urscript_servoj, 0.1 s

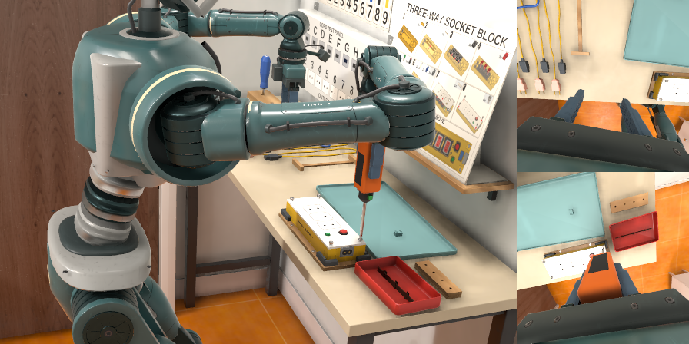R joints 100 27 -93 99 -82 90 -108, 442 -73 210, 1 -1 -100, 0 -100 1, 42. L joints 92 67 -86 104 92 -95 27, 442 343 192, 1 0 -100, -17 -98 0, 66. Torso joints 392. Base. Camera -215 -1203 732, 33 86 -39, 94 -33 6
servoj([1.7385, 0.4679, -1.6194, 1.7315, -1.4259, 1.5778, -1.8808]) # right
rq_move(158) # right
servoj([1.6032, 1.1688, -1.5061, 1.8093, 1.6012, -1.6515, 0.4669]) # left
rq_move(102) # left
set_torso([0.392])
set_base([0.000, 0.000, 0.0000])

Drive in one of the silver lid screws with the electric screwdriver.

servoj([1.7225, 0.4718, -1.6283, 1.7349, -1.4370, 1.5599, -1.8828]) # right
rq_move(187) # right
servoj([1.6042, 1.1651, -1.5061, 1.8042, 1.6020, -1.6534, 0.4654]) # left
